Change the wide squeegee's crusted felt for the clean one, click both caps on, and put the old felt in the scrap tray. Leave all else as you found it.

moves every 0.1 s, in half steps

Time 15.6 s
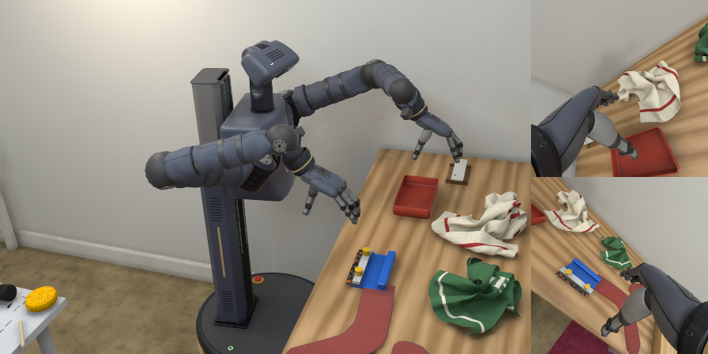C528 R524696564500600500597500476096t515488623i521606624m504606625r487607622l472604602e425670583 L608706646500600500403500524096t515512623i521394624m504394625r487393622l472396602e578672732

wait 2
Li501500500r500511501l500502501
Li502500500m501500500r500542494l502524507
Li502500500m502500500r502563467l506554496
Lr503550448l507561468
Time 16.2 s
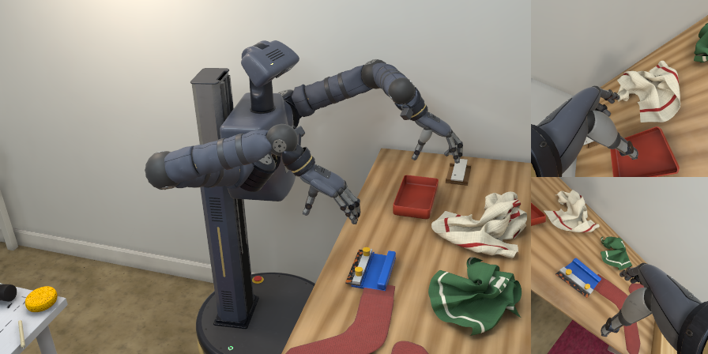C528 R524696564500600500597500476096t515488623i521606624m504606625r487607622l472604602e425670583 L608706646500600500403500524096t515512623i523395624m505394625r487424620l473411608e578672732

Ll505538455
Ll501511465
Ll500500486
Lr500500495l501500495
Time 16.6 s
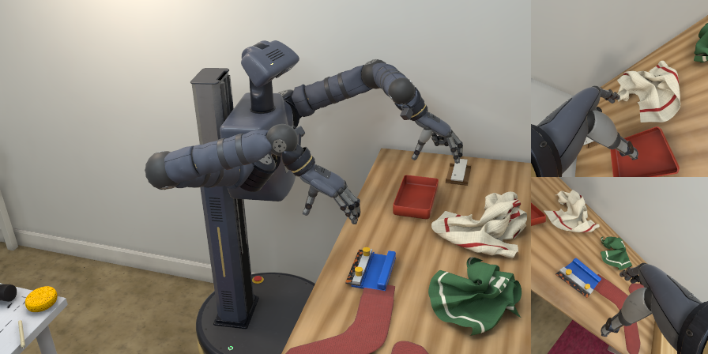C528 R524696564500600500597500476096t515488623i521606624m504606625r487607622l472604602e425670583 L608706646500600500403500524096t515512623i523394624m506394625r490460571l478462563e578672732

Ll501499497
Ri501500500r500489501l500498501 Lr500500498l501500498
Ri502500500m501500500r500458494l502476507 Lr500500499l500499499
Ri502500500m502500500r502437467l506446496
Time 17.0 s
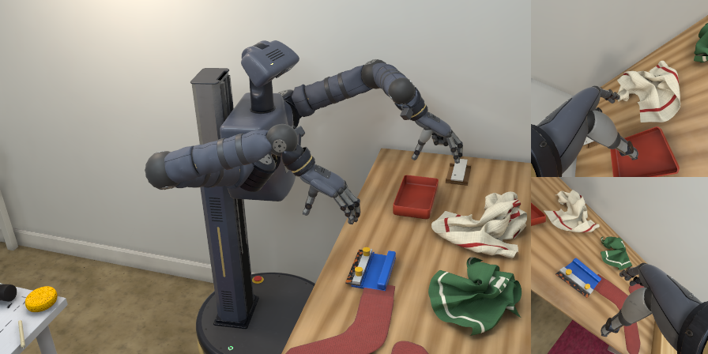C528 R524696564500600500597500476096t515488623i522605624m504606625r487599622l472602603e425670583 L608706646500600500403500524096t515512623i523394624m506394625r490460567l479462560e578672732

Rm502500500r503450448l507439468
Rl505462455
Rl501489465
Rl500500486
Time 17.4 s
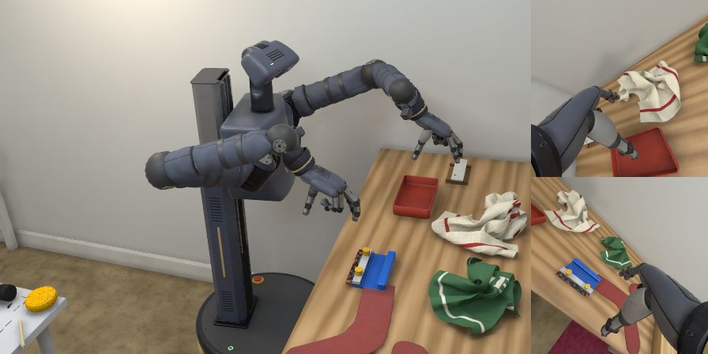C528 R524696564500600500597500476096t515488623i523606624m506606625r490540572l479537570e425670583 L608706646500600500403500524096t515512623i523394624m506394625r490460566l479461560e578672732

Rr500501495l501500495
R500498500l501501497 L500498500
R500490500l500501497e500490500 L500490500e500490500
R500480500l500501499e500480500 L500480500e500480500
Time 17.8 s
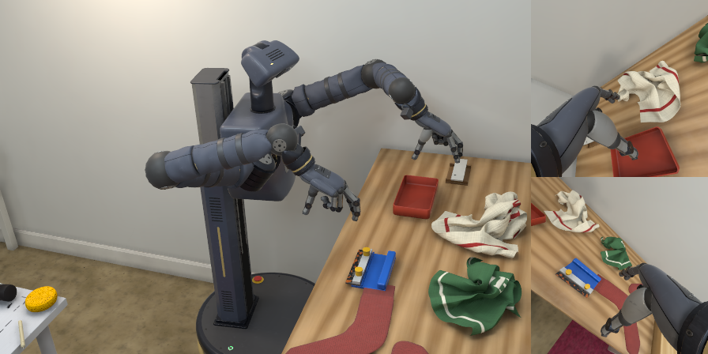C528 R524695564500600500597500476096t515488623i523606624m506606625r490540567l479539560e426669583 L608705646500600500403500524096t515512623i523394624m506394625r490460566l479461560e578671732

R499472502e500472500 L499472502e500472500
R499466502e500466500 L499466502e500466500
R500456500e500460500 L500456500e500458500
R500448500e503454500 L500448500e498454499
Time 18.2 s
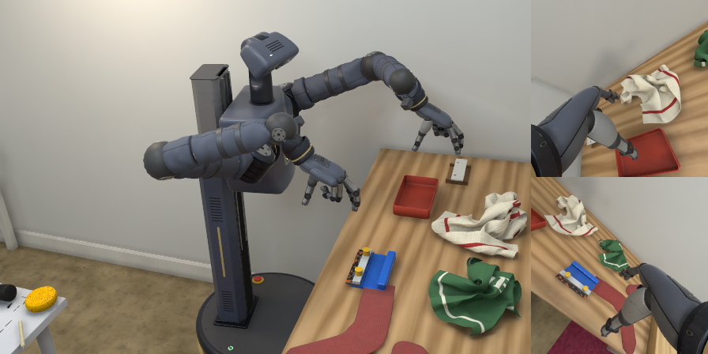C528 R524688564500600500597500476096t515488623i523606624m506606625r490540566l479539560e426662583 L608698646500600500403500524096t515512623i523394624m506394625r490460566l479461560e578664732

R502450501e503456500 L500450500e498454499
R500454500e501458498 L500454500e498456499
R500458500e500458500 L500458500e500458500
R500458500e500458500 L500458500e500458500
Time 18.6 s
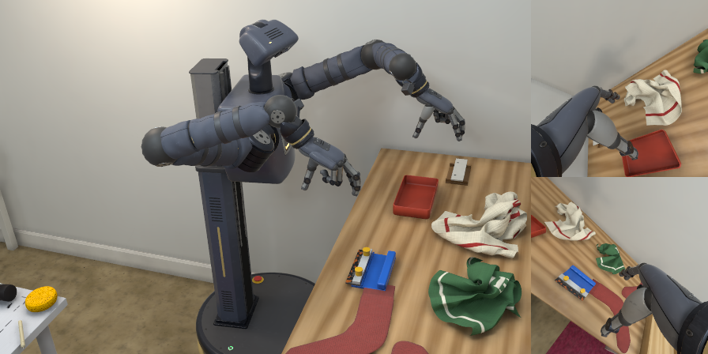C528 R524677564500600500597500476096t515488623i523606624m506606625r490540566l479539560e426653583 L608688645500600500403500524096t515512623i523394624m506394625r490460566l479461560e578654731

R499460502e500458500 L499460502e502460501
R499456502e500456500 L500456503e500456500
R500456500e500456500 L502458501e500456500
R500456500e500456500 L500456500e500456500
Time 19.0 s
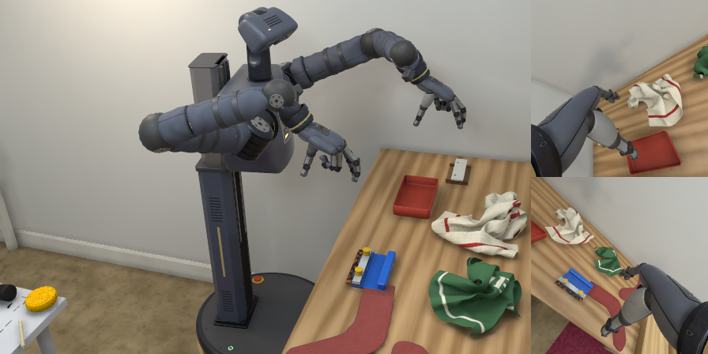C528 R524668564500600500597500476096t515488623i523606624m506606625r490540566l479539560e426644583 L608678646500600500403500524096t515512623i523394624m506394625r490460566l479461560e578645732

R500456500e500456500 L500456500e500456500
R500458500e500458500 L500458500e500458500
R500460500e500460500 L500460500e500460500
R500458500e500460500 L500458500e500460500
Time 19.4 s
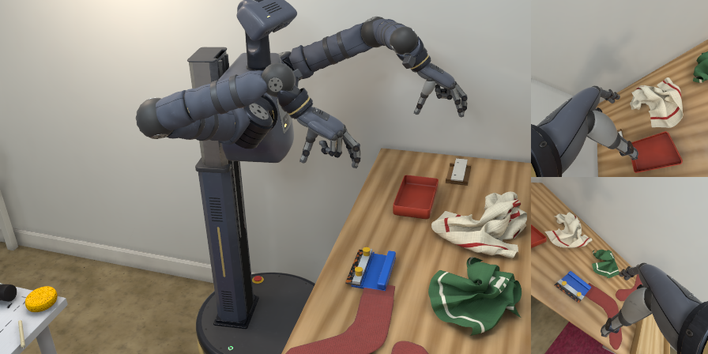C528 R524659564500600500597500476096t515488623i523606624m506606625r490540566l479539560e426635583 L608669646500600500403500524096t515512623i523394624m506394625r490460566l479461560e578636732

R500458500e500458500 L500458500e500458500
R499458502e500458500 L499458502e500458500
R499458502e500458500 L499458502e500458500
R500458500e500458500 L500458500e500458500
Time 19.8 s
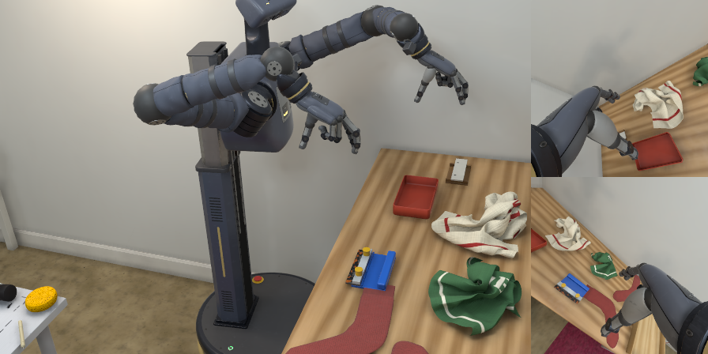C528 R524650564500600500597500476096t515488623i523606624m506606625r490540566l479539560e426626583 L608660646500600500403500524096t515512623i523394624m506394625r490460566l479461560e578627732

R500458500e500458500 L500458500e500458500
R500458500e500458500 L500458500e500458500
R502458501e500458500 L500458500e500458500
R502460501e500458500 L502460501e500460500
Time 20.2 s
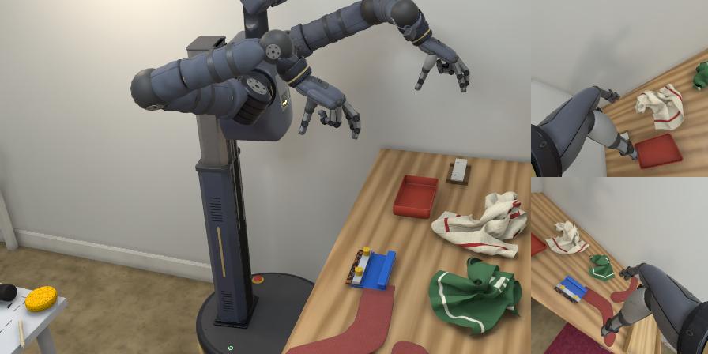C528 R524641564500600500597500476096t515488623i523606624m506606625r490540566l479539560e426617583 L608651645500600500403500524096t515512623i523394624m506394625r490460566l479461560e578618732

R499460502e500460500 L499462502e502460501
R499460502e499460502 L499460502e502458501
R500462500e500460500 L500462500e502460501
R500470500e497460500 L500468500e502464501
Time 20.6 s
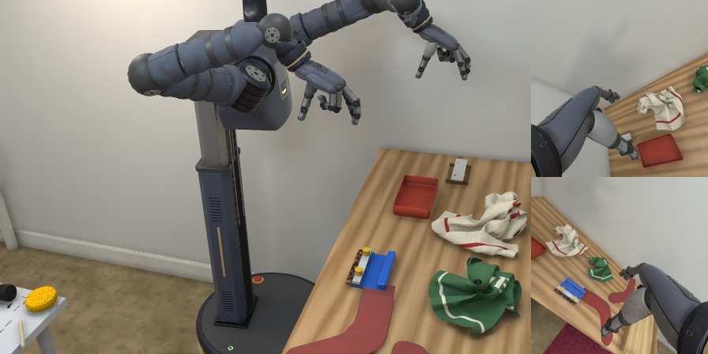C528 R524633564500600500597500476096t515488623i523606624m506606625r490540566l479539560e426608583 L608643646500600500403500524096t515512623i523394624m506394625r490460566l479461560e578609732

R500478500e497470500 L500478500e502474501
R500486500e499484502 L502488501e502486501
hold
hold
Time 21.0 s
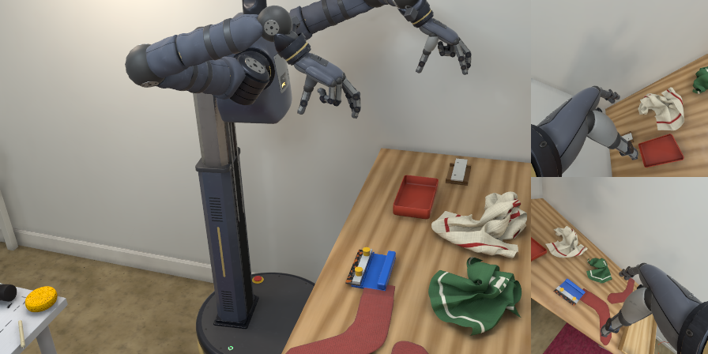C528 R524630564500600500597500476096t515488623i523606624m506606625r490540566l479539560e425604583 L608640646500600500403500524096t515512623i523394624m506394625r490460566l479461560e578605732

hold
hold
B500500498
B500500492
B500500481
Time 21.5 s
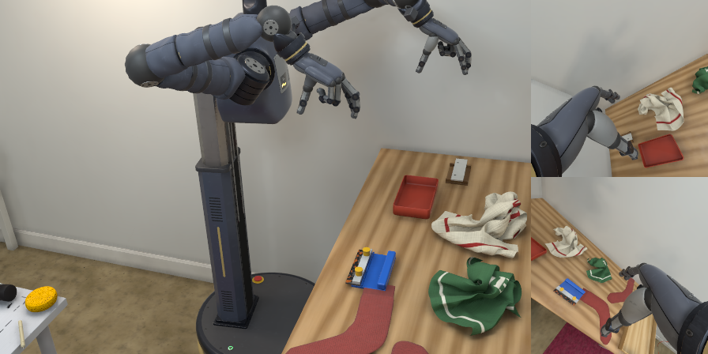C528 R523630564500600500597500475096t515488623i523606624m506606625r490540566l479539560e425604584 L608640645500600500403500525096t515512623i523394624m506394625r490460566l479461560e579605731

B500500470
R496500499 L495498496 B500500460
B500500451
R496500499 L497498498 B500500443
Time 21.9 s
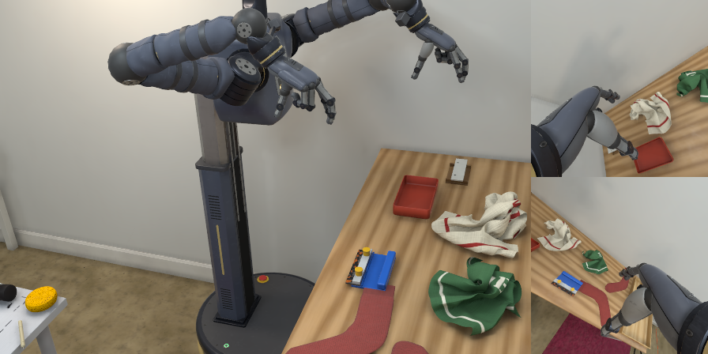C528 R508630559500600500593500464096t515488623i523606624m506606625r490540566l479539560e412604590 L601640630500600500407500536096t515512623i523394624m506394625r490460566l479461560e581605719

B500500436
L500500500 B500500430
L498500499 B500500425
B500500422
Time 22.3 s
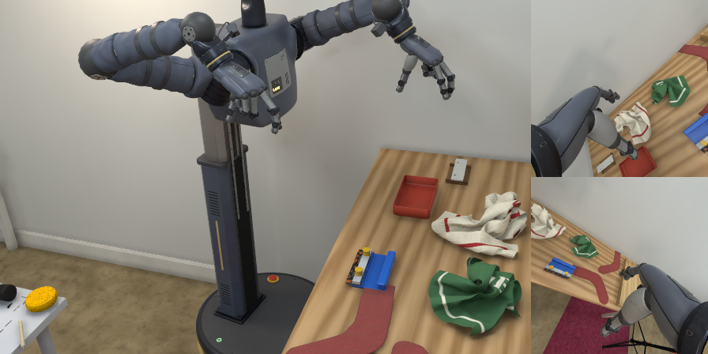C528 R483630555500600500586500449096t515488623i523606624m506606625r490540566l479539560e391604605 L587640608500600500414500551096t515512623i523394624m506394625r490460566l479461560e583605696

B500500419
B500500418
R499498502 B500500418
B500500420
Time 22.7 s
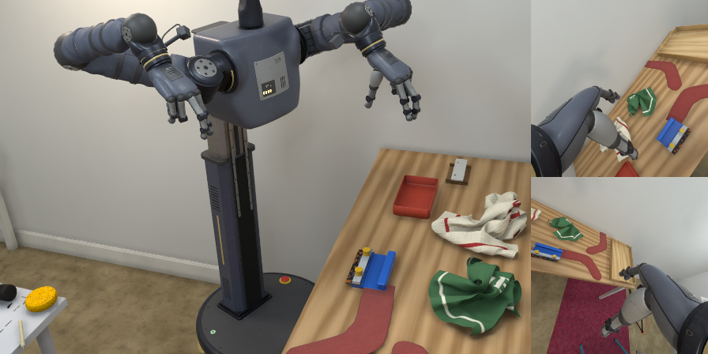C528 R444630558500600500569500428096t515488623i523606624m506606625r490540566l479539560e371604627 L558640581500600500431500572096t515512623i523394624m506394625r490460566l479461560e579605670

B500500424
B500500428
B500500434
B500500441
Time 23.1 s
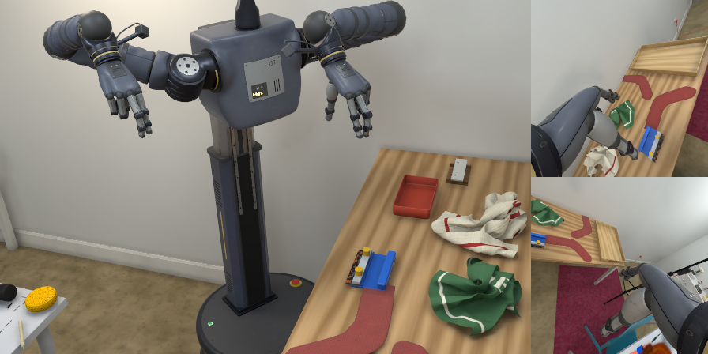C528 R417630566500600500554500416096t515488623i523606624m506606625r490540566l479539560e358604651 L534640567500600500446500584096t515512623i523394624m506394625r490460566l479461560e571605648

B500500449
R504500501 L504500501 B500500458
B500500467
L504500501 B500500478
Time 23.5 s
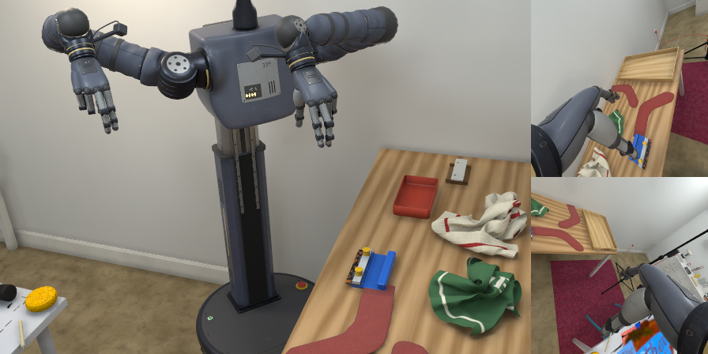C528 R398630576500600500540500408096t515488623i523606624m506606625r490540566l479539560e353604666 L513640559500600500460500592096t515512623i523394624m506394625r490460566l479461560e563605635

R503498500 B500500488
R504498498 L504500501
hold
hold
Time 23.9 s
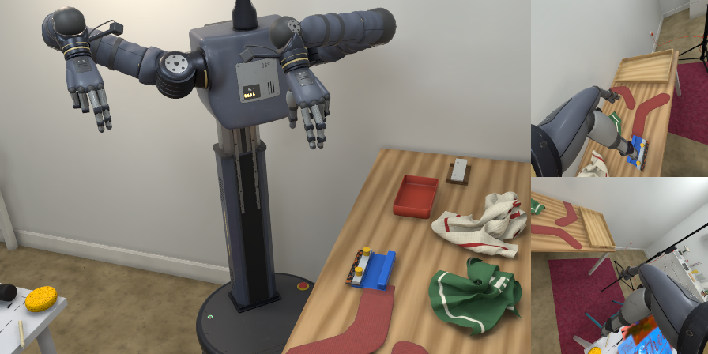C528 R395630578500600500538500408096t515488623i523606624m506606625r490540566l479539560e352604668 L511640558500600500462500592096t515512623i523394624m506394625r490460566l479461560e562605634

hold
hold
R514514488498494496500t500504501i500493501m500496500 L504508505500492500500t500496501i500507501m500504500
R533530477496490492500t500505501i500492501m500495500 L510520510498482499500t500488501i500515501m500512500
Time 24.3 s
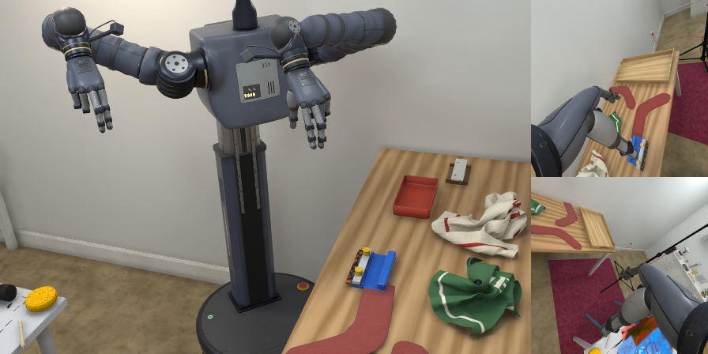C528 R397631577501600500540499408096t515489623i523603625m506605625r490540566l479539560e352605667 L511641559500600500460500592096t515511623i523397625m506395625r490460566l479461560e562606634

R555546474497488490500i501493501m500495500 L521544519498472499500i501514501m500512500
R573556477497486490500t500507500i501495500m500495500 L531566526498466499500t500487500i501511500m500512500
R585564484497486490500t500506500i500495500m500495500 L539584535500464497500t500488500i500511500m500512500
R587564491496488489500t500506500i500496500m500495500 L542592540500464497500t500487500i500511500m500512500
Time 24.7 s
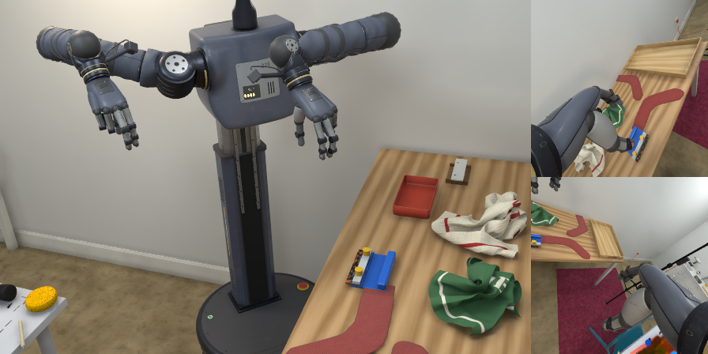C528 R411642572508600498548494413084t515497624i524594626m506598625r490540566l479539560e350609658 L517654564502600499440502580068t515495624i524414626m506411625r490460566l479461560e566609634

R588562494494490491500t500506500i500496500m500495500 L544594541498464499500t500487500i500511500m500512500
R588562494496490492500t500506500i500495500m500495500 L541594542498464499500t500489500i500512500m500512500
R586564496497490490500t500506500m500495500 L542594540498466496500t500490500i500507500m500512500
R586564496497490490500t500506500i500496500m500495500 L542594540500468497500t500491500i500506500m500505500
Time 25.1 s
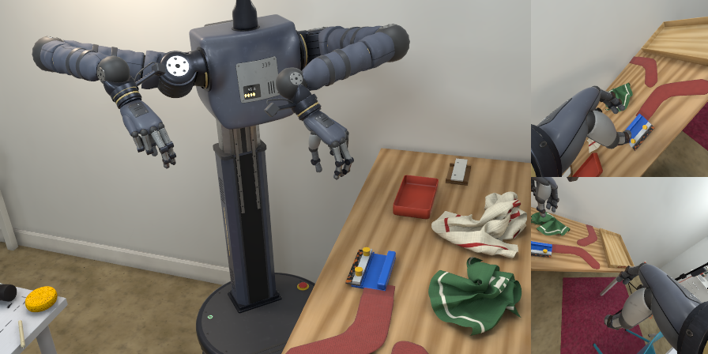C528 R428654571514599497554490416073t515503624i524589625m506593625r490540566l479539560e350613646 L525671572503600498423504564041t515482624i524427626m506425625r490460566l479461560e571618634

R588564497496490492500t500506500i500495500m500495500 L542594540498468499500t500498500m500505500
R588562497496490492500t500505500m500495500 L541594539498468499500t500497500i500503500e514540501
R588562500496490492500t500505500i500495500m500495500 L542594540500470497500i500503499m500503499l500500499e513530503
R586562500496492492500t500505500i500495500m500495500 L542594540500476497500t500492499i499505499m500504499r500499498l500500498e516536505
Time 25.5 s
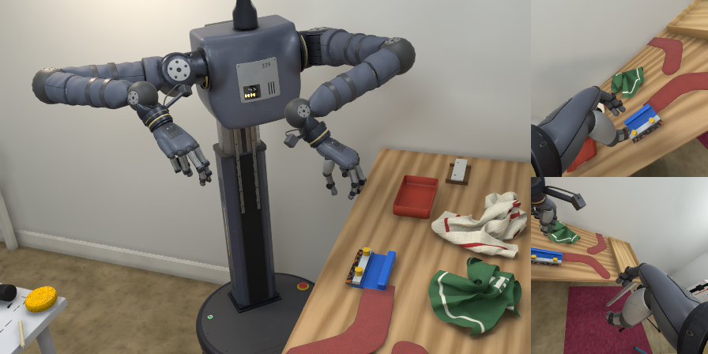C528 R447668570520598496559485421061t515510624i524584625m506587625r490540566l479539560e352631628 L534691580505600497411506544030t515477624i524431626m506431625r490460566l479461560e575626634

R587562498496492492500t500504500i500495500m500495500 L541594539500486500500t500499500i500499500m501500500r500499500l500500499e524542511
R588562500496490492500t500504500i500495500m500495500 L542596540i500498500l500500501
R590562501498490493500t500504500i500495500m500495500 L542596540r500500501l500500501
R590562504498490493500t500504500i500495500m500495500 L542596540
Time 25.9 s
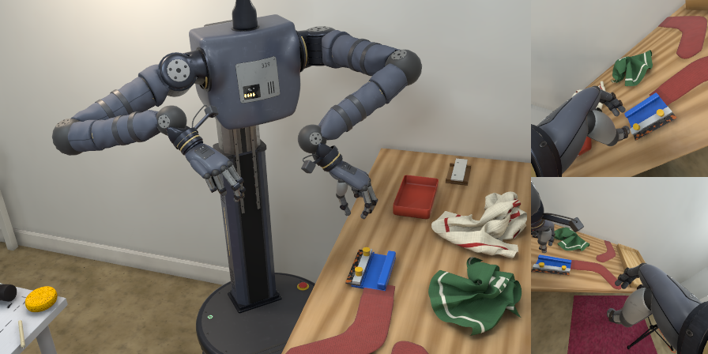C528 R468683570527596496564479426048t515516624i524577626m506580625r490540566l479539560e364661614 L544715590505600498407506536028t515474624i524432625m507432625r490459566l479461560e581636637

R589562505496490492500t500504500i500495500m500495500 L539592538
R586564503496492492500t500503500i500495500m500495500 L535586534e520560523
R585564504496492492500t500503500i500495500m500495500 L526568525
R588564507496490492500t500503500i500495500m501495500 L518550516
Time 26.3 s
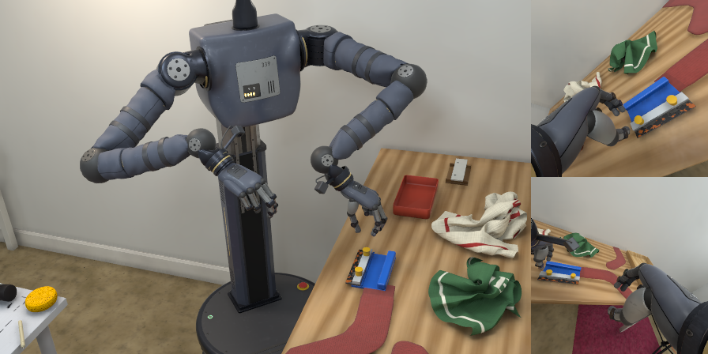C528 R487696571533594496567474431037t515520624i524571626m506573625r490540566l479539560e379679609 L551733597505600498407506536028t515475624i524432625m507432625r490460566l479461560e585647642

R588562507496490492500t500504500i500494500m501495500 L510524507
R586562506496490492500t500504500i500494500m500495500 L500508503
R586562506496490492500t500504500i500494500m500495500
R587564508496490492500t500504500i500494500m500495500
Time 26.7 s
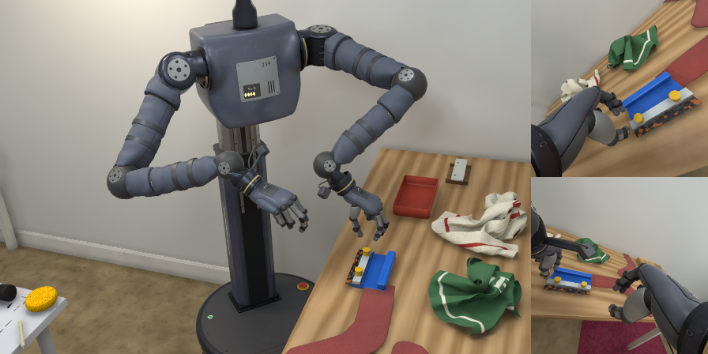C528 R506710572538592496571468437026t515524624i524563626m506567625r490540566l479539560e394691609 L552736598505600498407506536028t515475624i524432625m507432625r490460566l479461560e586649643

R587564508496490492500t500504500i500494500m500495500
R586562510497490490500t500504500i500494500m500495500
R584562512497490490500t500504500i500494500m500495500
R585564514497490490500t500504500i500494500m500495500
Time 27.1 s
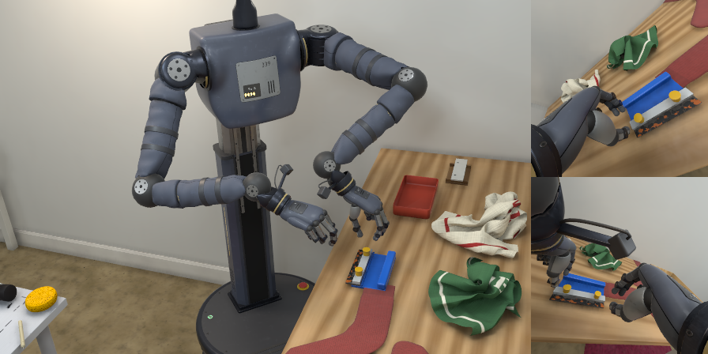C528 R525723574544590498573463443015t515529624i524556626m506561625r490540566l479539560e409699611 L552736598505600498407506536028t515475624i524432625m507432625r490460566l479461560e586649643

R581562519496488489500t500505500i500494500m500495500
R574556521496488489500t499505500m500495500
R555542520496490492500t499505500m500494500
R535528517498492493500t500505500m500494500
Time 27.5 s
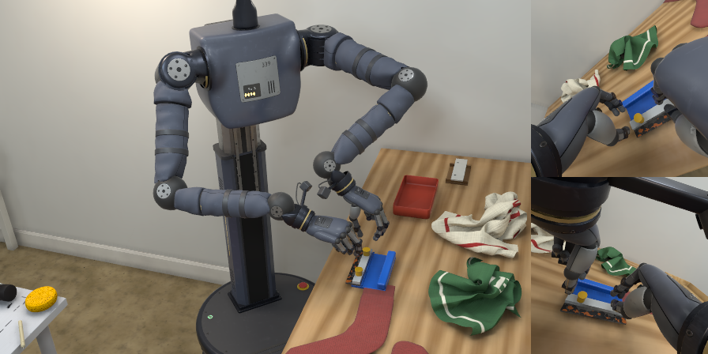C528 R541735579550587499575456451003t515534624i524551626m506554626r490540566l479539560e421703613 L552736598505600498407506536028t515475624i524432625m507432625r490460566l479461560e586649643

R516514509t500505500
Rt500505500
R500500500t500505500
Rt500501499
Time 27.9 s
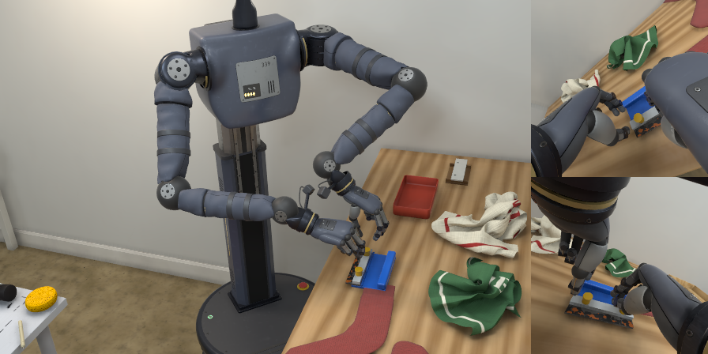C528 R543737580551586500575455452000t515540625i524550626m507550626r490540566l479539560e423703613 L552736598505600498407506536028t515475624i524432625m507432625r490460566l479461560e586649643

R502502501t501506498i499497499m499497498r500500499l500500499 L500502497
R510516507t501513495i498494497m499494496r500500497l500500498 L495512484
R517530513t503524489i496488494m499489493l501500497 L490526470
R517534513t502517493i498492496m500493496r500500497 L492534471
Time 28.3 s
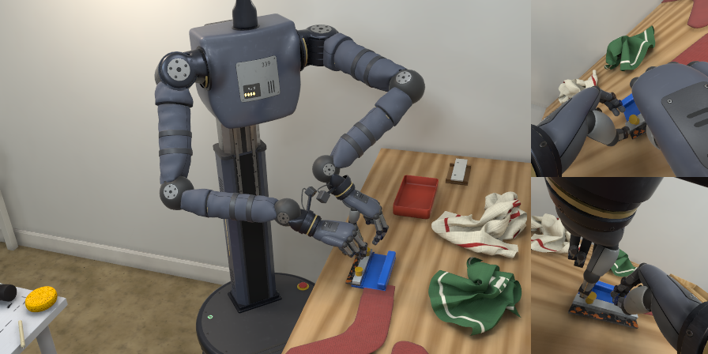C528 R545740581551586500575455452000t515543623i523549625m507549624r490540564l479539558e425705615 L551739594505600498407506536028t515475624i524432625m507432625r490460566l479461560e583650641

R510534507t501506498i500496499m499497499r500500497l501501497 L495534481t500495500i500503500m500504500
R505530504t500501500i501499500m498500501r500500497 L498526493498500499500m500505500
R502524501t500500499r500500497l500500498 L498516499t500495500i500504500m500505500
R499520502r500501498l500500498 L500508500t500501500i500504500m500505500
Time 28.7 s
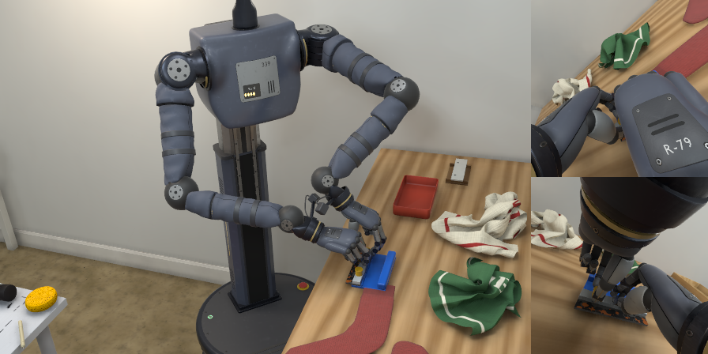C528 R547745582552586500575454452000t516543623i524550626m506550625r490540561l479540555e428706617 L550744592506600498407506536021t515471624i524434625m507435625r490460566l479461560e580654639

R497526500t501510496i498494497m499495497 L501504498i500504500m500505500
R497530500t502519492i497490495m499491495l500501499 L503504500t500502500i500504500m500505500
R497534500t503523490i496488495m499489494r499501498l500501499 Li500504500m500505500
R496538499502500504500i496488495m500489495l500501499 Li500504500m499500500
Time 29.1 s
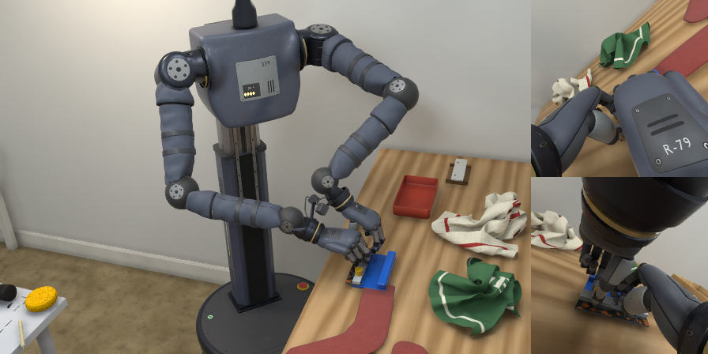C528 R547745582553585499574453453000t515545622i525549625m505549623r490541559l479540553e428706617 L551745592506600497407507536017t515472624i524439625m507441626r490460566l479461560e580655640

R493540500r500501498l500501498 Lt500499500i500501500m499501500
Rr500501498 Lt501492498i499502499m499504498r500500499l500500499
R493540500i494490495 L501502496t501483495i498507497m500509496r500500497l501500498
Lt502476491i498512495m500512494l501500497
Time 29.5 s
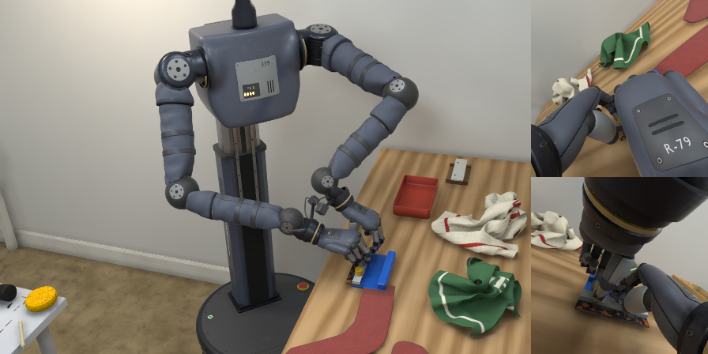C528 R547746582554584498574451454000t516549621i525548625m505549622r490543557l478541551e428706617 L550745592506600497407507536011t515468624i523440625m506443625r490460565l479461559e580655640

Lt502480493i498510496m500510495r500500497
Rt502509496i498492497m500494499r500501498l500501498 Lt502485495i499508497m499507496r500500497l501500497
Rt500501499i500496498m500498501 Lr500500497
Rt499494501i501499500m500501503 L500500493m499507497r500500497l500500498
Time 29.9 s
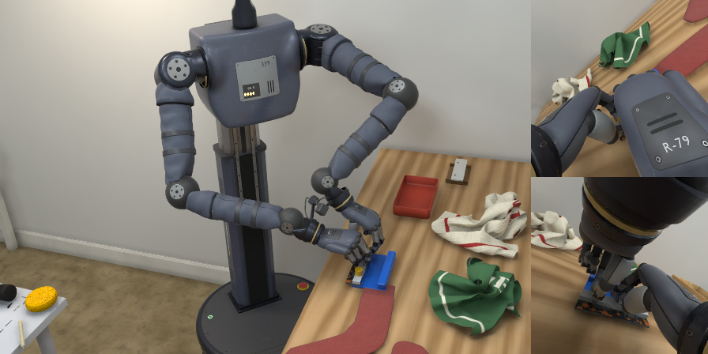C528 R547746582554584498574451454000t515548621i525550625m505549622r490543555l478542550e428706617 L550745592506600497407507536010t515467623i524441625m506444624r491460561l480461555e580655640

Rt499494501r500500501l500499502 L502498491r500500497l500500498
Rr500499503l501499503 L502498491l500500498
Ri499500500m500501503r500498504l501498504 Lt503482494i498509497m500509496r499499497l500499498
Rt499496500r500499503 Lt503479492i498511496m500510495
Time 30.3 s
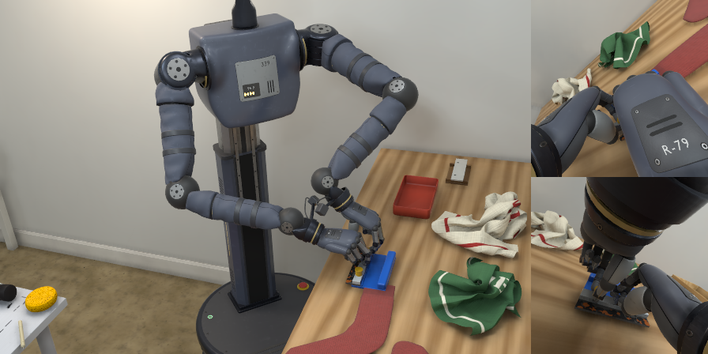C528 R547746582554584498574451454000t515545621i525550626m505549622r490542558l478541552e428706617 L550745592506600497407507536009t515467623i524441625m506444625r490460558l479461553e580655639

Rr500499502 Lt503478491m499511494l500499499
Ri501500500l500500501 Lr500499499l500499499
R493540500i500499500r500500501 L502492491
Rt499497501i500499500m499501504 L502488491i498511496m500509496r500498499l500499499
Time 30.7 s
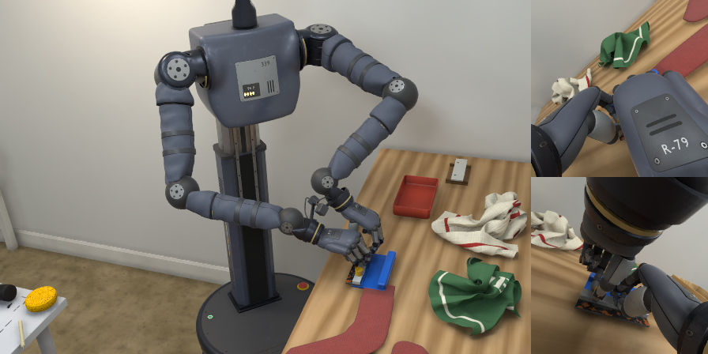C528 R547746582554584498574451454000t516544621i525551626m505549622r490541560l478540554e428706617 L550745592506600498407506536008t515466623i524441625m505445624r490459557l478459551e580655639

R493542500 L502484491
R493544500 L503488492
Rt500505499i499496499m500498502l501500501 L505494496t503484495i497511496m501506497
R494546498t501515495i497491496m500493499l501500500 L505496496t502488496i498509497m501504498
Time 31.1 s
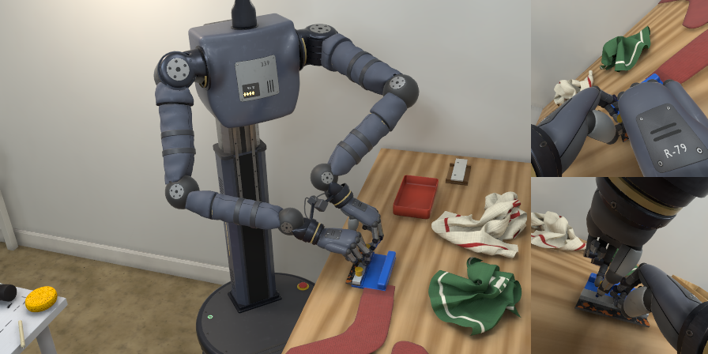C528 R547746582554584498574451454000t515543621i525550626m505550622r490542560l479540555e428706617 L550741592506600497407507536007t515465623i524440625m505446624r490457556l478459551e581653639

Rt503521491i496488494m500490497r500500498l500501499 L502494497t502487496
R491548498m500490497l500500498 L502492497
Rt503517492r500501497l500501498 L504492495
R488550499t503511495i496494497l500501498 L502494494
